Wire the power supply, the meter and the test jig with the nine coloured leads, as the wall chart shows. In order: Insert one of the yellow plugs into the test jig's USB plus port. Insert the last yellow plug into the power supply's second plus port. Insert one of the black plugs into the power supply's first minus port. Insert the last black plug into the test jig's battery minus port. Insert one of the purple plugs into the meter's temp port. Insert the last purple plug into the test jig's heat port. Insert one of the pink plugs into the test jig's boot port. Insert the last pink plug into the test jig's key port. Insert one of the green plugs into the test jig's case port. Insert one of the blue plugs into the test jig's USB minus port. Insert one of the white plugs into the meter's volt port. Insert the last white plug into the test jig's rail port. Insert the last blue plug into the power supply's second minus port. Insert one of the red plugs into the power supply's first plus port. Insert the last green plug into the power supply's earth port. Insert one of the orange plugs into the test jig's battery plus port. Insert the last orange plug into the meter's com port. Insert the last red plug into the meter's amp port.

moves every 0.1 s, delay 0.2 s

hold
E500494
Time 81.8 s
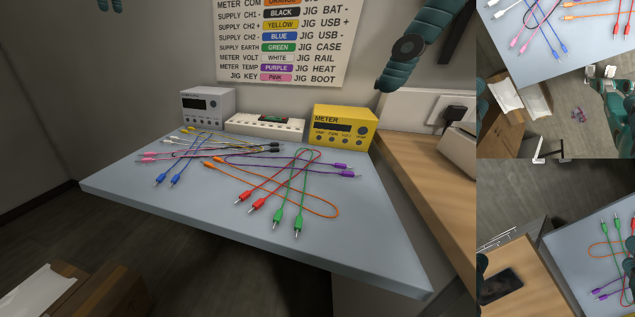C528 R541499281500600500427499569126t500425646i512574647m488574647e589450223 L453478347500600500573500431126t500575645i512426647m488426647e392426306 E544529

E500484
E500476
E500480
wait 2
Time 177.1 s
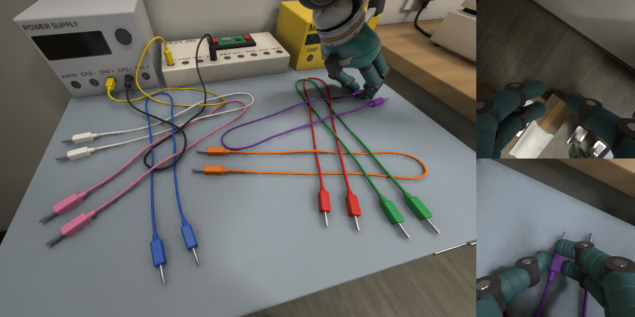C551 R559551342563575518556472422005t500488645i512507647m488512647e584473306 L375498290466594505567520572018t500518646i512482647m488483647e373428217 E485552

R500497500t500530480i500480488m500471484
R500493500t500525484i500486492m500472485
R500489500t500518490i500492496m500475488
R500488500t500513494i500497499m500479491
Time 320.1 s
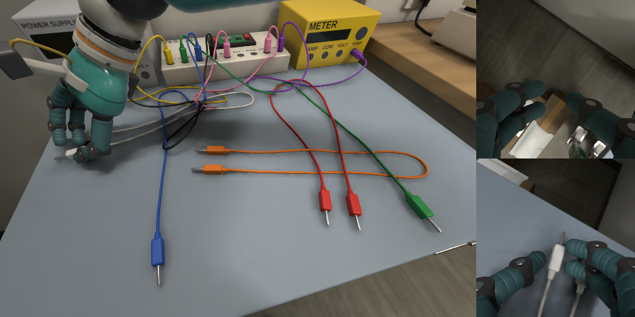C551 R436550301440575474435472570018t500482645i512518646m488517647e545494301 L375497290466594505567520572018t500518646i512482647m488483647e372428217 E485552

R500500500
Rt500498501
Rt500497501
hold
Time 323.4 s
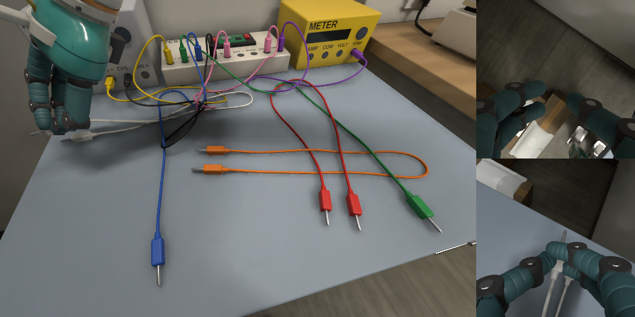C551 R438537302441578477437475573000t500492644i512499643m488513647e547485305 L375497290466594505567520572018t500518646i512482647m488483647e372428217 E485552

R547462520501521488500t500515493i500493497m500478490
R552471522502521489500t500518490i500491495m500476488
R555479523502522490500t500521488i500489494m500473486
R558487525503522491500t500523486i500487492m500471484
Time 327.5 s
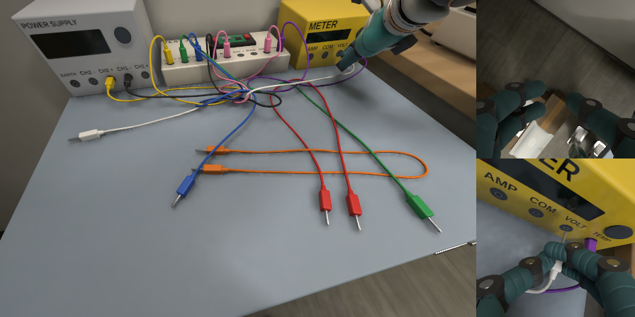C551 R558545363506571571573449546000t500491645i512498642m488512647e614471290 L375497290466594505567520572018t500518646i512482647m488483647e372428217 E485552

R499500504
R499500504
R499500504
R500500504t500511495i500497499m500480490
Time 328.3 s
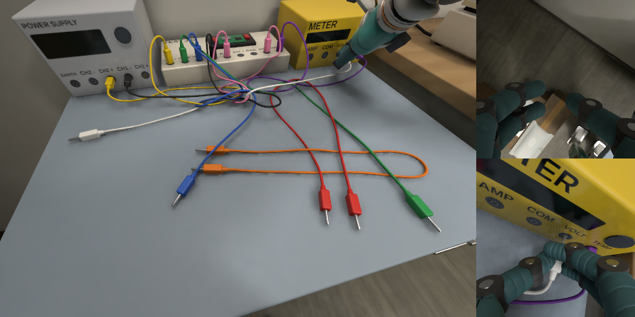C551 R557546365506571570573449546000t500491645i512497642m488511647e613472291 L375497290466594505567520572018t500518646i512482647m488483647e372428217 E485552

R500499506499500505500t500527484i500487492m500469482
R500498507498500508500
R500497507498500509500m500468481
R499498505
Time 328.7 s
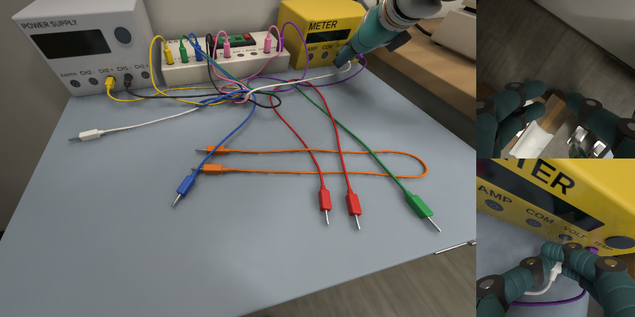C551 R557545366503572569575453546000t500492644i512495641m488511647e613471291 L375497290466594505567520572018t500518646i512482647m488483647e372428217 E485552

R498500506502500495500
R496502506504500486500
R497504505505499482500
R497503505504499488500
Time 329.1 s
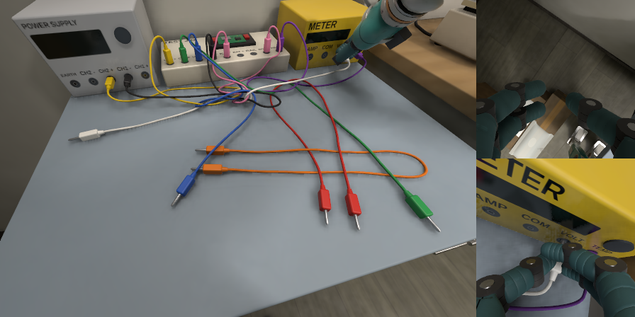C551 R557545367503572569575453546000t500492644i512495641m488511647e614471291 L375497290466594506567520572018t500518646i512482647m488483647e372428217 E485552

R499501506501500501500
R500499506498500513500
R501497506496500518500
R500497506497500513500
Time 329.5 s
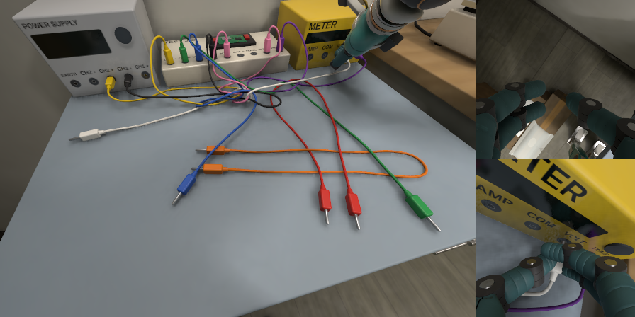C551 R556546367509570571570445545000t500493644i512495641m488511647e610474293 L375497290466594506567520572018t500518646i512482647m488483647e372428217 E485552

R498499505501500500500
R496501505504499488500
R495501505505499482500
R496500506504500487500
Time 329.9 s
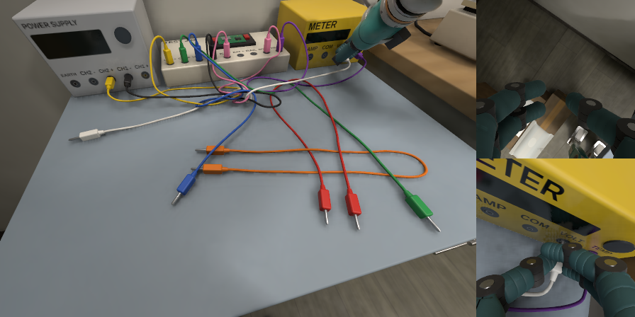C551 R557545367503572569575453546000t500493644i512495641m488511647e614471291 L375497290466594506567520572018t500518646i512482647m488483647e372428217 E485552

R498500506501500501500
R500499506498500513500
R501498506497500518500
R500498506498499514500
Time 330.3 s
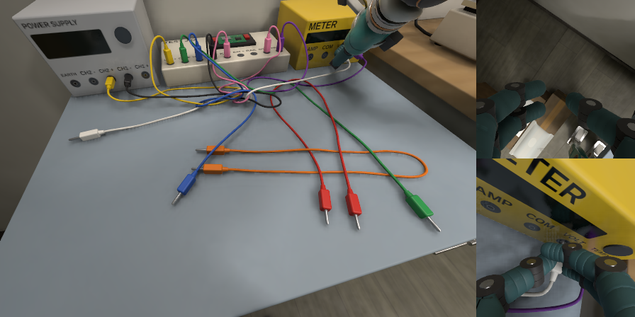C551 R556546367510570571570445545000t500492644i512495641m488511647e610474293 L375497290466594506567520572018t500518646i512482647m488483647e372428217 E485552

R498499506501499500500
R496500506503500491500
R496500505503500492500
hold
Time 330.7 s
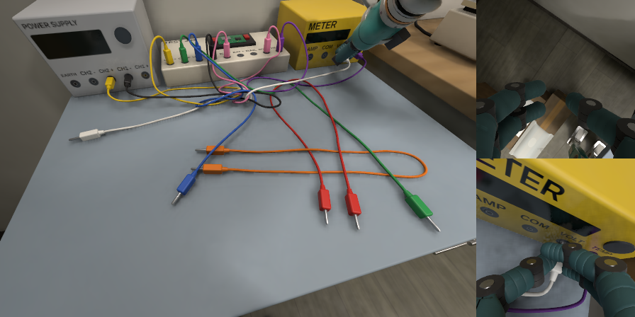C551 R557546367503572569575453546000t500493644i512495641m488511647e614472291 L375497290466594506567520572018t500518646i512482647m488483647e372428217 E485552

hold
R498499506
hold
hold
hold
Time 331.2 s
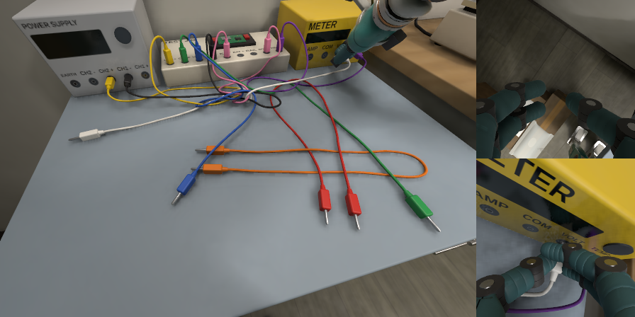C551 R557546367506571570573449545000t500492644i512495641m488511647e612473292 L375497290466594506567520572018t500518646i512482647m488483647e372428217 E485552

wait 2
R499499502t500525485m500467480
R500498499
R500499498
R500499499
hold
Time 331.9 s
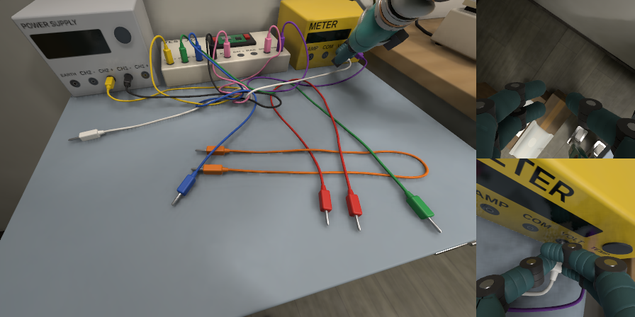C551 R557545367506571570573449545000t500492644i512495641m488511647e612473291 L375497290466594505567520572018t500518646i512482647m488483647e372428217 E485552

hold
R500499500500500501500
R499500504499500504500
R499500508498500507500
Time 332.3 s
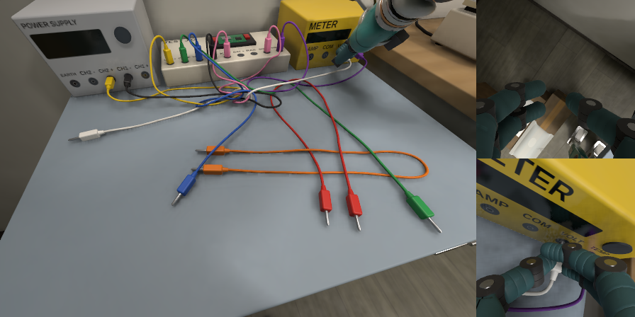C551 R557545367506571571573449546000t500492644i512495641m488511647e613473291 L375497290466594505567520572018t500518646i512482647m488483647e372428217 E485552

R499499511498500509500
R498498511499500507500
R497499510501500498500t500528481m500472486
R496502509504500488500
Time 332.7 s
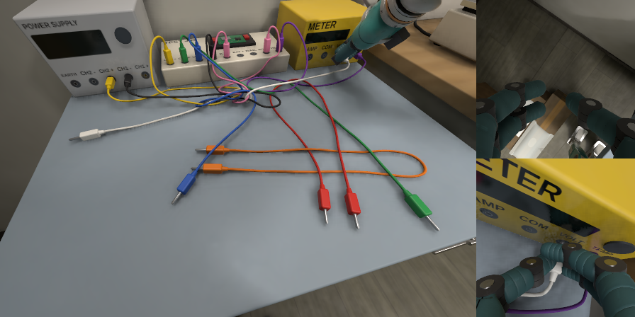C551 R557545368499573568578458547000t500492644i512495641m488511646e614472291 L375497290466594506567520572018t500518646i512482647m488483647e372428217 E485552

R496503507505499483500
R497503506505499484500t500527483m500470484
R498501507502500497500
R500499505498500510500
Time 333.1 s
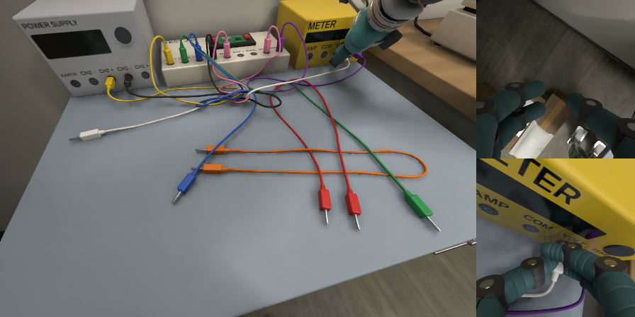C551 R556546369511570571569444545000t500494643i512495641m488513647e610474293 L375497290466594506567520572018t500518646i512482647m488483647e372428217 E485552

R501497505496500517500
R500497506497499516500
R498499505500499504500
R497501505503499491500
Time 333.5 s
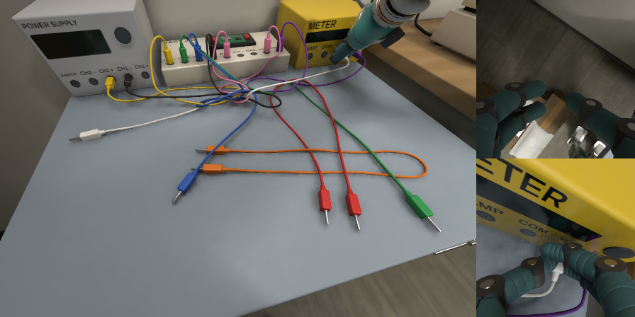C551 R556546369502573569576455546000t500494643i512495641m488512647e612473292 L375497290466594506567520572018t500518646i512482647m488483647e372428217 E485552

R495502506505500484500
R495501506505500484500t500525484m500468483
R497500506502499496500
R499499507498499510500
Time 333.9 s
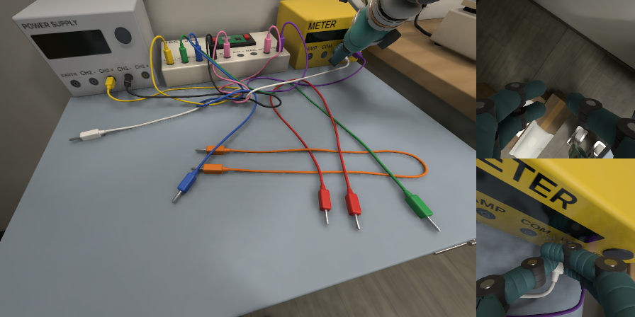C551 R556546369511569571570444544000t500494643i512495641m488513648e610475293 L375497290466594506567520572018t500518646i512482647m488483647e372428217 E485552

R500498507496500517500
R500498507497500516500
R499499506500499504500
R497500506503499492500
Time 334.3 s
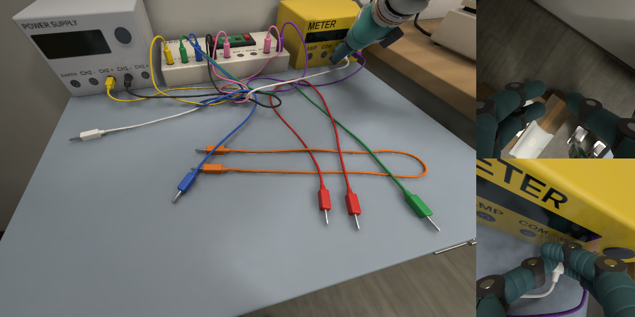C551 R556546370502573569576455546000t500494643i512495641m488513648e612474292 L375497290466594506567520572018t500518646i512482647m488483647e372428217 E485552

R496500506503499491500
R497500507
Rt500524485m500467482
hold
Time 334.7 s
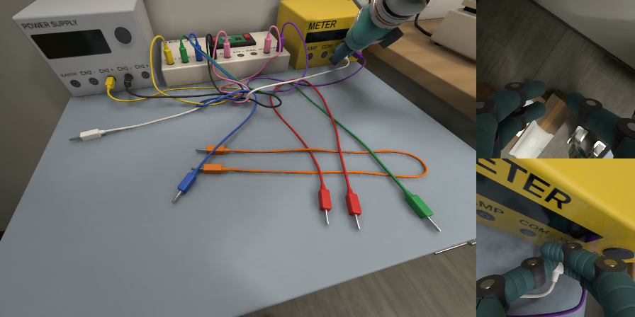C551 R556546370506571570573449546000t500494643i512495641m488513648e611474292 L375497290466594505567520572018t500518646i512482647m488483647e372428217 E485552

R498500506
R499499501
R500499497
R500500496
hold
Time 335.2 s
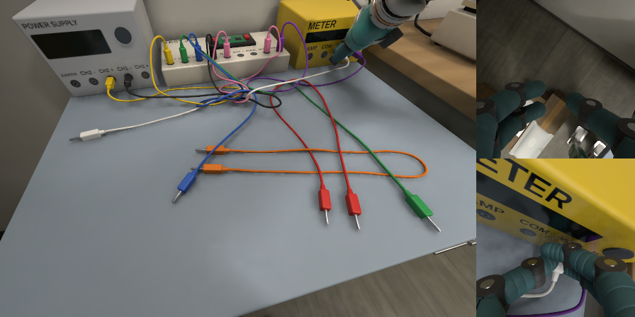C551 R556546369506571570573449546000t500494643i512495641m488513648e611474292 L375497290466594505567520572018t500518646i512482647m488483647e372428217 E485552

Rm500467480
hold
R500500500500500500500
hold
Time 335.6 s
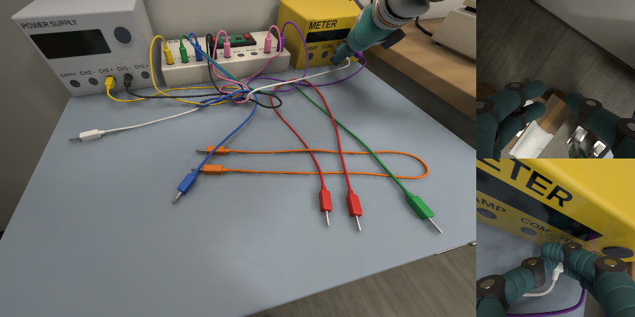C551 R556546369506571571573449546000t500494643i512495641m488513648e612474291 L375497290466594505567520572018t500518646i512482647m488483647e372428217 E485552

hold
hold
Rt500521488i500490494m500471484 L508504503500496502500
Rt500509496i500496498m500487495 L517510506499491505500
R500500499t500499500i500501500m500501500 L530519512498488507500
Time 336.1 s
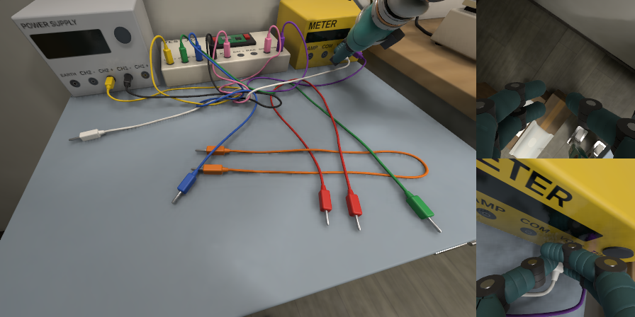C551 R556546369506571571573449546000t500494643i512495641m488513648e612474291 L375497290466594505567520572018t500518646i512482647m488483647e372428217 E485552

Rt500498500i500503500m500502500 L541526516498485509500
Rt500497499i500504500m500503500 L549531518499485510500
R501498499t500496499i500505500m500503499 L552532519500486510500e536512563
R500491493t500492501i500515504m500505499 L552533519500486509500e542516561
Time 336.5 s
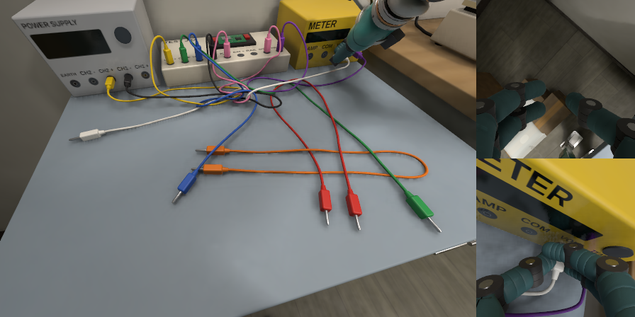C551 R556546369506571571573449546000t500492644i512496641m488515648e612474291 L386504295457590497552527581018t500518646i512483647m488483647e378429233 E485552

R500482486499502501500t500492502i500518505m500502499 L552533520500486509500
R502472480496507504500t500494502i500515505 L552534519501487510500
R506461479493512507500i500509502m500499499 L552532518502488510500
R512458480490518509500t500498501i500505502 L552533518502487511500
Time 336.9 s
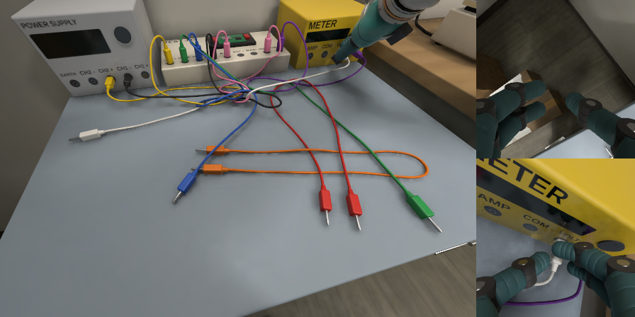C551 R556542365506571570574450545012t500485644i512508644m488519647e614472290 L408518303446583486529534590018t500518646i512483647m488483647e395437260 E485552

R519458483488524511500m500499500 L550534518502487512500
R522458484487526511500 L542534514502488512500
R523457484488526509500 L531532510502490511500
R523456484489526507500 L517528505502494507500
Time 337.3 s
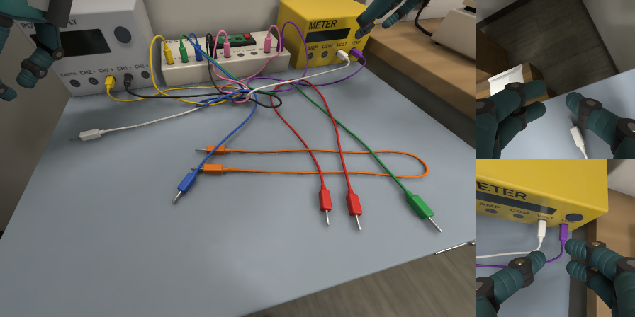C551 R562525357512581558589465530019t500481645i512517647m488518646e619461287 L429532311436573477505534594018t500518646i512483647m488483647e421452277 E485552

R522458484490527506500 L505522502501498503500
R519464487491525504500 L499511501
R515472490492523503500 L500504500
R510481494494519502500
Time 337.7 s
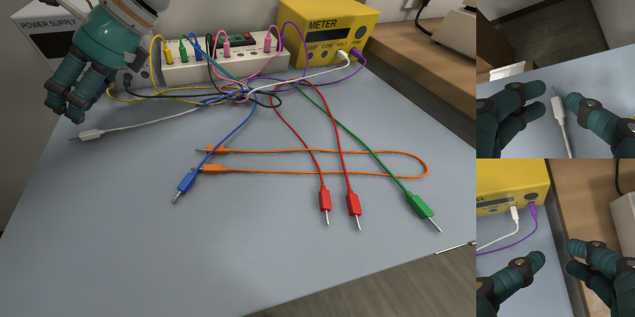C551 R571507349520590538598479499019t500481646i512518647m488517647e621451284 L437543313431566472492532595018t500518646i512483647m488483647e437466280 E485552

R506490496496513500500
R503495498497507500500
hold
hold
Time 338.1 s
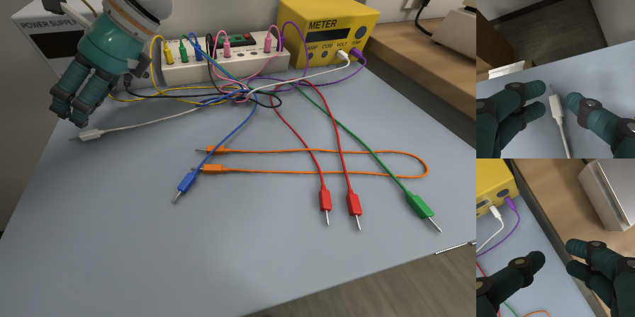C551 R576499345525594523595481474019t500481646i512518647m488517647e620448285 L438544313431567472492531595018t500518646i512483647m488483647e437467280 E485552

hold
hold
L500502499
L500505498500501500500
L500506498
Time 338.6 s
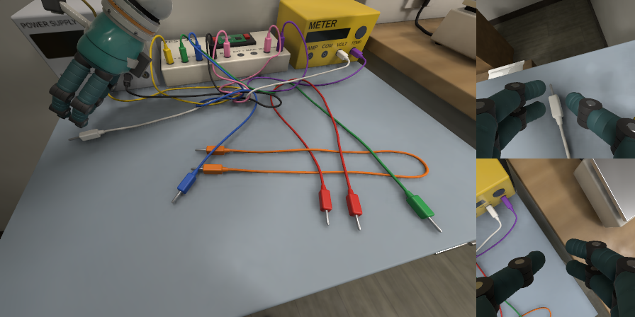C551 R577498345526594522594481472019t500481646i512518647m488517647e620448285 L438544313431567472493531595018t500518646i512483647m488483647e437467280 E485552

L500506498500501500500
L500505498
L500505497500501500500
L500506498
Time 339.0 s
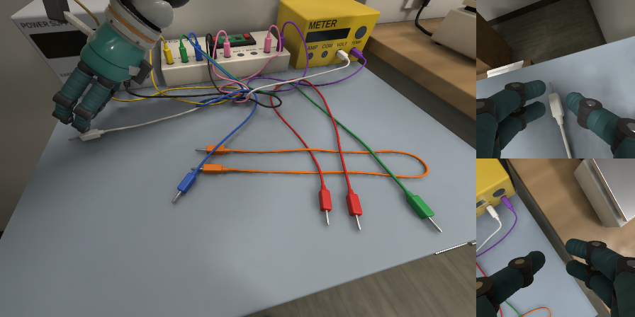C551 R577498345526594522594481472019t500481646i512518647m488517647e620448285 L438547312430567473494531595018t500518646i512483647m488483647e437468280 E485552

L499506499
L499505500
L500505501
L500505500
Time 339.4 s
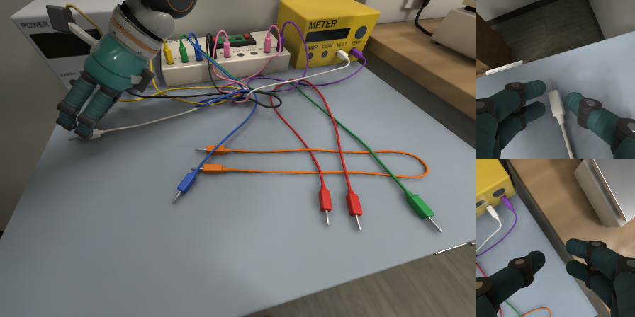C551 R577498345526594522594481472019t500481646i512518647m488517647e620448285 L437549312430567474495531595018t500518646i512483647m488483647e437469280 E485552

L500505500
L500505500
L500506500
R500500500 L500500500500500500500
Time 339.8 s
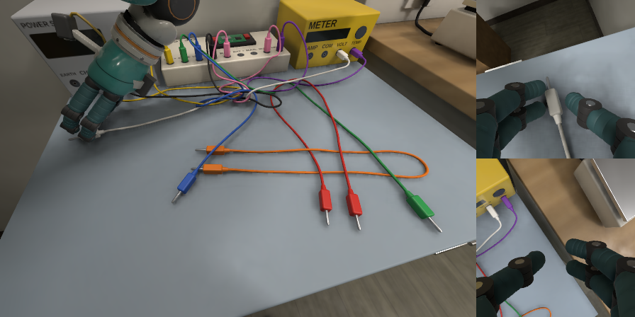C551 R577498345526594522594481472019t500481646i512518647m488517647e620448285 L437551312430567474494531595017t500517646i512483647m488483647e438471279 E485552

Lt500503501
hold
Lt500503500
hold
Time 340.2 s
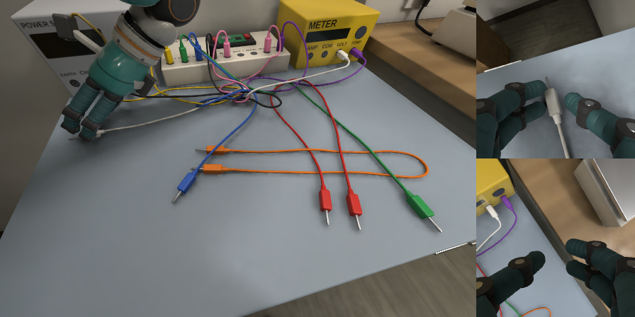C551 R577498345526594521594480472019t500481646i512518647m488517647e620448285 L437551312430566474494531595017t500517645i512483647m488483647e438471279 E485552

hold
L500500499500500499500i500502500m500501500
L501501499t500496501i500506500m500505500
L501502499
L501503500t500495500i500506499m500505500
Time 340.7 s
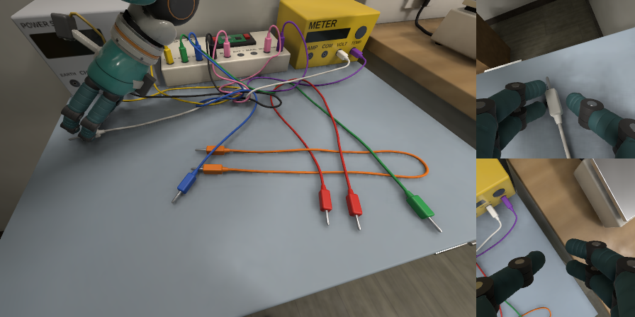C551 R577498345526594522594481472019t500481646i512518647m488517647e620448285 L437551312430567474495531595018t500519645i512483647m488484647e438471279 E485552

L500504500t500495500i500506500m500505500
Lt500495500i500506500m500505500
Lt500501500i500505500m500501500
Lt500495498i500504498m500506498
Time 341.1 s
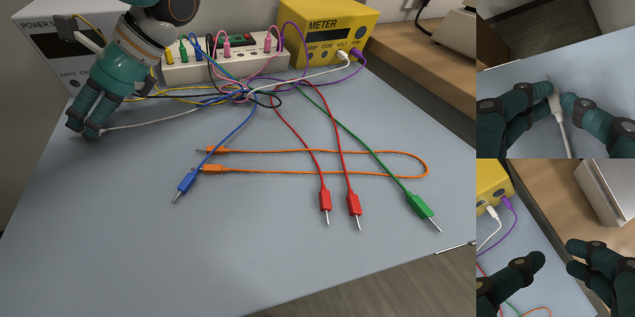C551 R577498345526594522594481472019t500481646i512518647m488517647e620448285 L437551312430567474494531595005t500512645i512491647m488488647e438471279 E485552

Lt500482491i500512493m500516493
L500502499t500471483i500520488m500524488
L500501499t500471481i500520488m500528485
L500498499i500515491m500529484
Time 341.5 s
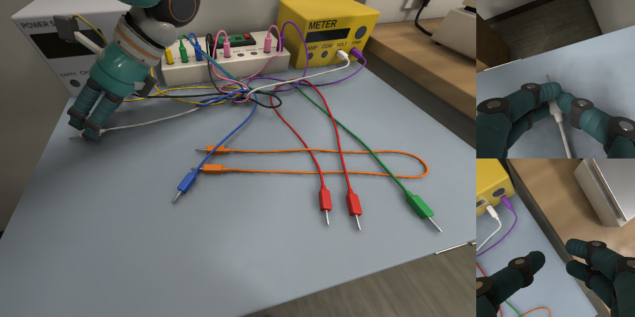C551 R577498345526594522594481472019t500481646i512518647m488517647e620448285 L437551312430567474494531595000t500509644i512499643m488489647e438471279 E485552

L500494499t500474483
L500489500t500476486i500511494m500529485
L500487500t500482490i500507496m500524488
L500486500t500487494i500503499m500520491
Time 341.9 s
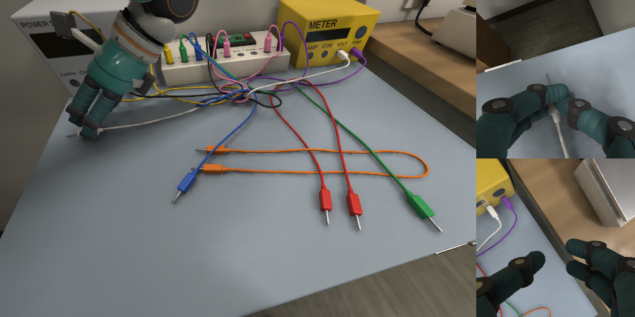C551 R577498345526594522594481472019t500481646i512518647m488517647e620448285 L438550312431567474495531595000t500507643i512503641m488488647e437470280 E485552

L500486501t500491496i500501500m500517492
L500489500
L500492500t500489495
L500496500
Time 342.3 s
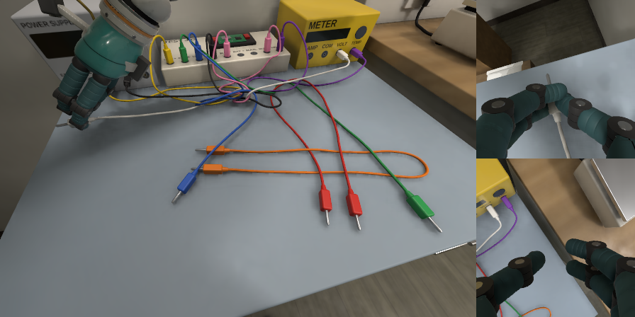C551 R577498345526594522594481472019t500481646i512518647m488517647e620448285 L438544312431567474495531595000t500508644i512502643m488488647e436466280 E485552

hold
hold
L504490502501500498500
L510480506503500496500
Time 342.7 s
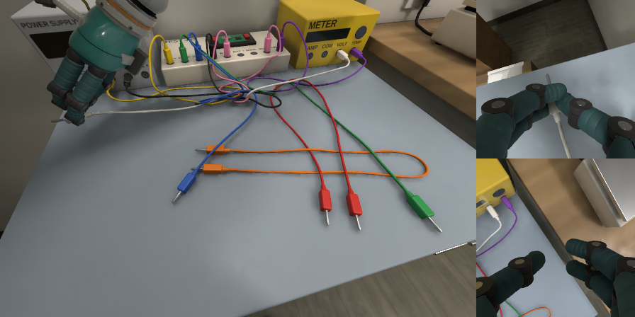C551 R577498345526594522594481472019t500481646i512518647m488517647e620448285 L438542312431567474494531595000t500508644i512502643m488488647e435464280 E485552

L521470515506499493500
L533466522508498490500
L541462527509498488500
L544463528510498487500
